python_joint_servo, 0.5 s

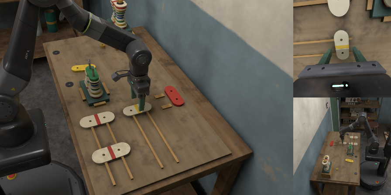R joints 1 36 88 0 56 -4, 540 -75 63, -1 0 -100, -5 100 0, 68. Torso joints 372. Camera 250 -843 823, 29 69 -67, 93 -36 4
arm.servo_j([0.021, 0.625, 1.540, 0.003, 0.982, -0.071])
arm.gripper.move(0.068)
torso.move(0.372)

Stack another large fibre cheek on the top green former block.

arm.servo_j([0.020, 0.674, 1.564, 0.004, 0.908, -0.071])
